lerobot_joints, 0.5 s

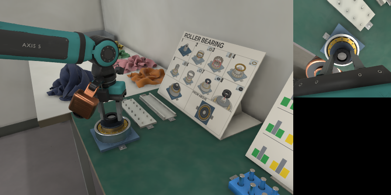R joints 15 2 107 0 71 140, 642 -152 79, 0 0 -100, 43 -90 0, 49. Camera 194 -679 486, 69 57 -45, 61 -79 -6
{"j1.pos": 14.7, "j2.pos": 1.6, "j3.pos": 106.5, "j4.pos": 0.1, "j5.pos": 71.4, "j6.pos": 139.9, "grip.pos": 45}

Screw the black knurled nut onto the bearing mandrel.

{"j1.pos": 14.6, "j2.pos": 1.6, "j3.pos": 106.7, "j4.pos": 0.0, "j5.pos": 71.3, "j6.pos": 166.6, "grip.pos": 36}
